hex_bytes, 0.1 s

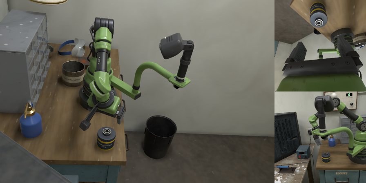R -18 600 685, 14 91 40, -94 0 33, 94. Camera 779, 9 58 81, 99 -15 0

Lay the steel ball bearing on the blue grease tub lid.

done
